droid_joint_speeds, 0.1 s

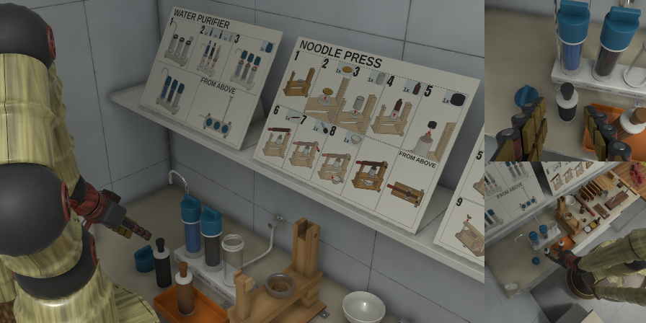R joints -66 -37 74 117 -97 28 136, 297 291 234, 59 21 -78, 35 -93 2, 44. Torso joints 344. Camera -119 -680 992, 54 69 -48, 79 -61 -1

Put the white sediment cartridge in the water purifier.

[-0.25, 0.30, 0.11, -0.51, 0.00, -0.06, -0.15, 0.67, 0.000]
